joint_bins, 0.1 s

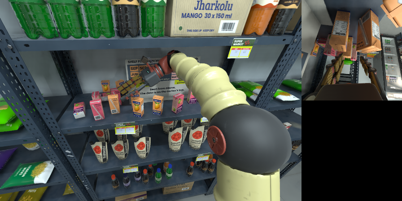R joints 3 8 11 73 59 92 77, 589 213 119, -2 86 -51, -99 -10 -13, 58. Torso joints 37. Base. Head -10 32. Camera 66 176 400, 83 -15 -53, -17 -98 0

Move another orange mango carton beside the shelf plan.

128 128 128 128 128 128 128 113 128 128 128 128 128 128
